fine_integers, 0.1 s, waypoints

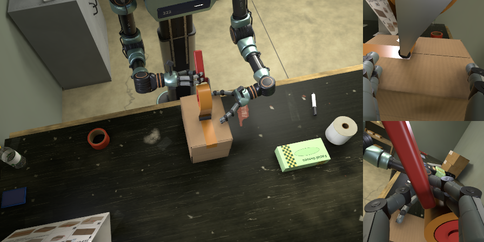R 387 -11 366, 9 99 -5, 87 -6 48, 17, tips 0 -17 146, 12 14 146, -12 20 147. L 465 53 211, 3 -97 -23, -100 -3 -3, 126, tips 0 75 146, 12 -74 147, -12 -73 147. Base. Camera 1082 -213 1318, -47 7 -88, 25 97 -5
38697,-1081,36563,-10464,-15923,-15971,1689,0,-1683,14584,1151,1404,14558,-1152,2027,14669,46541,5279,21062,13933,-13830,11287,12610,0,7490,14567,1152,-7415,14651,-1151,-7290,14741,0,0,0

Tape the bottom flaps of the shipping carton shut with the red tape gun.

34454,-810,35439,-9979,-16472,-16414,250,0,928,13286,1151,-293,13852,-1152,-1058,13271,46477,6118,20070,13091,-14692,11032,12610,0,7515,14557,1151,-7331,14742,-1152,-7426,14730,53,-16,-10
